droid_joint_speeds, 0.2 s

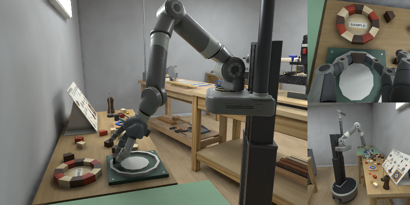R joints -21 44 30 121 73 -38 42, 506 377 946, 51 19 -84, 43 -90 6, 35, tips 0 -31 176, 30 110 168, 0 27 178, -30 110 168. Torso joints 876. Base. Camera 156 1220 1366, 22 -95 -22, -97 -22 -2

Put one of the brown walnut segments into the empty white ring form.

[0.00, 0.09, -0.01, -0.02, -0.10, -0.04, 0.09, 0.87, 0.000, 0.000, 0.000, 0.000, 0.000, 0.000, 0.000, 0.000, 0.000, 0.000, 0.000, 0.000, 0.000, 0.000, 0.000, 0.00]
